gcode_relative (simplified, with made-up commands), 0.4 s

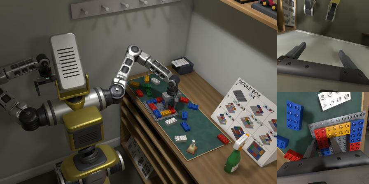R 33 -584 32, 1 0 -100, 6 100 0, 46. L 333 73 176, 0 0 -100, 0 100 0, 110. Base. Camera -1031 236 1216, 68 -38 -63, -46 -89 3

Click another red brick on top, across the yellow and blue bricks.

T1 G91 G1 X0.0 Y0.1 Z5.8
